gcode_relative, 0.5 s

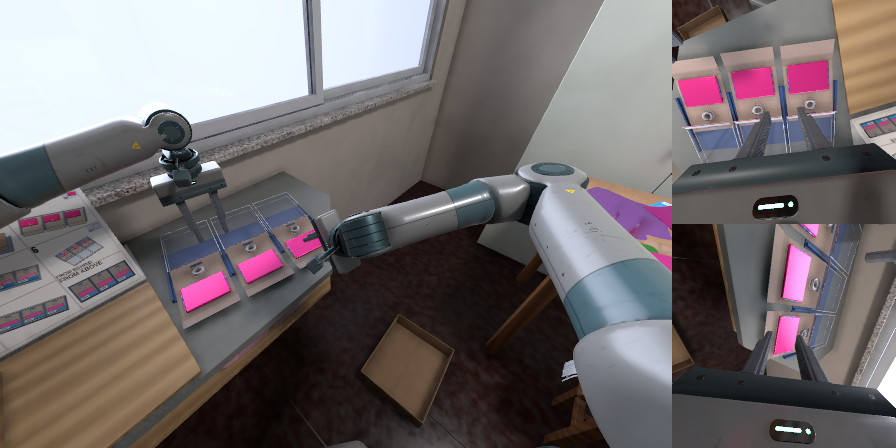R 598 -27 84, 62 34 -71, 63 33 71, 43. L 639 218 141, 0 0 -100, -46 89 0, 49. Base. Head -9 40. Camera 142 -16 557, 75 -12 -65, -16 -99 0

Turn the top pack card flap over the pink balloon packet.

T1 G91 G1 X-0.8 Y1.5 Z0.6
T2 G91 G1 X-0.8 Y1.6 Z0.2
M100 (base) 6.0 -5.1 -1.5
